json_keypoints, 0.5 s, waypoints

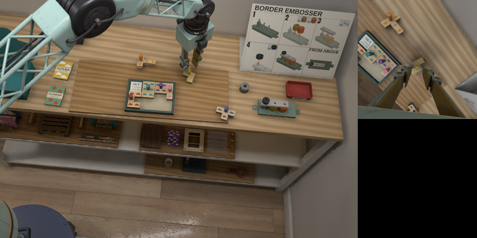R 555 -863 100, 0 0 -100, 47 -89 0, 40. Base. Camera -320 -619 1375, 44 -11 -89, -14 -99 5
{"arm": {"points": [555.4, -862.4, 220.5, 541.3, -836.0, 100.4, 569.4, -889.4, 100.5]}, "base": [0.0, 0.0, 0.000]}

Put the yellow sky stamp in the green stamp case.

{"arm": {"points": [555.8, -863.5, 181.0, 544.4, -842.2, 61.1, 566.8, -885.0, 61.0]}, "base": [0.0, 0.1, 0.000]}
